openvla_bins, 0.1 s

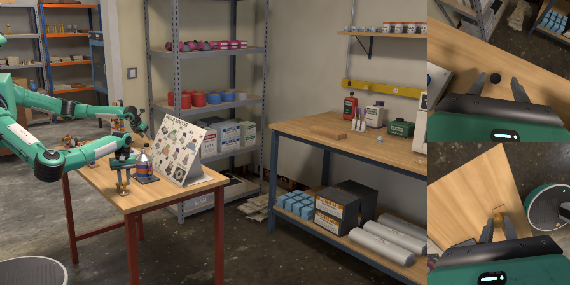R -411 184 1830, -1 95 30, -93 11 -36, 24. L -425 -35 2497, 33 67 66, 79 20 -59, 58. Base. Camera 788, 0 -95 -30

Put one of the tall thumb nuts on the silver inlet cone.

134 114 133 128 121 126 0 128 128 128 128 128 128 134 128 128 128
